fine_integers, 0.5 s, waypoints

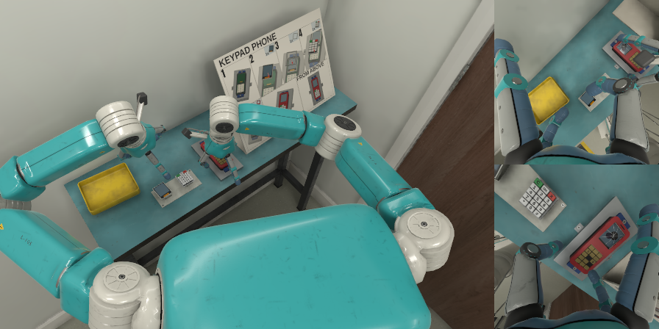R 454 59 57, 15 9 -98, 45 -89 -1, 57, tips 0 -35 123, 96 0 108, 0 35 123, -96 0 108. L 438 236 177, 47 -6 -88, 38 -89 26, 39, tips 0 26 111, 97 0 108, 0 -26 111, -97 0 108. Base. Camera -126 124 855, 56 -15 -82, -20 -98 4
45432,5870,5703,-29979,-7179,-2582,5737,0,-3528,12284,9594,0,10826,0,3549,12322,-9596,0,10824,43836,23642,17703,28167,6660,6789,3867,0,2622,11136,9677,0,10808,0,-2585,11080,-9674,0,10811,0,0,0

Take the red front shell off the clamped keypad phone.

46291,3976,4508,-30071,-7072,-2671,5721,0,-3549,12288,9602,0,10817,0,3524,12329,-9603,0,10816,43816,23648,17710,28167,6661,6785,3877,0,2596,11090,9689,0,10825,0,-2550,11051,-9688,0,10826,-175,-13,21
